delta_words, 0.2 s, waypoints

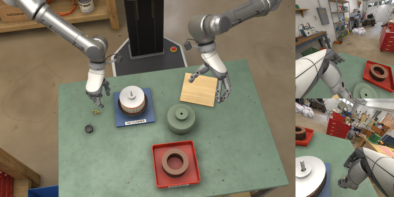R -219 1128 588, 15 98 -9, -39 -2 -92, 27, tips 14 21 134, 17 81 136, 7 47 80, -11 43 71. L 175 998 551, -28 89 -36, -79 0 61, 104, tips 8 15 130, 24 -113 135, 7 -118 133, -11 -118 128. Base. Camera 1236, -3 89 46, 100 4 0

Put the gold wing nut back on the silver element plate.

R left 37 down 30 near 4 tipaway 2 ccw 6 tipleft 5t500499500i500500500m500500500r500500500 L right 0t500500500i501496498m500501500 B500500500
